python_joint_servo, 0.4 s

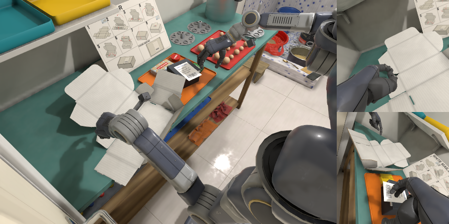R joints 88 83 -102 95 117 -45 -53, 454 -337 947, 10 10 -99, 71 69 14, 57, tips 15 11 124, 24 83 125, 6 83 125, -10 40 66, -21 39 60. L joints -8 21 8 101 6 -79 12, 547 146 928, 10 -26 -96, -99 -11 -7, 0, tips 34 -81 94, 29 -113 120, 5 -39 69, -10 -37 62, -21 -36 61. Torso joints 606. Base. Camera 162 411 1544, 36 -54 -76, -82 -58 2
right.servo_j([1.532, 1.442, -1.778, 1.653, 2.042, -0.792, -0.933])
right.gripper.move(0.057)
right.move_thumb(0.015, 0.011, 0.124)
right.move_index(0.024, 0.083, 0.125)
right.move_middle(0.006, 0.083, 0.125)
right.move_ring(-0.010, 0.040, 0.066)
right.move_little(-0.021, 0.039, 0.060)
left.servo_j([-0.139, 0.363, 0.145, 1.771, 0.106, -1.381, 0.204])
left.gripper.move(0.000)
left.move_thumb(0.034, -0.081, 0.094)
left.move_index(0.029, -0.113, 0.120)
left.move_middle(0.005, -0.039, 0.069)
left.move_ring(-0.010, -0.037, 0.062)
left.move_little(-0.021, -0.036, 0.061)
torso.move(0.606)
base.move(0.000, 0.000, 0.000)

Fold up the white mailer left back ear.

right.servo_j([1.476, 1.481, -1.791, 1.706, 1.999, -0.729, -0.821])
right.move_index(0.024, 0.083, 0.126)
right.move_ring(-0.010, 0.041, 0.066)
left.servo_j([-0.085, 0.326, 0.196, 1.721, 0.203, -1.294, 0.162])
left.move_thumb(0.033, -0.079, 0.095)
left.move_index(0.029, -0.111, 0.121)
left.move_middle(0.005, -0.040, 0.064)
left.move_ring(-0.010, -0.037, 0.059)
left.move_little(-0.022, -0.037, 0.055)
torso.move(0.605)
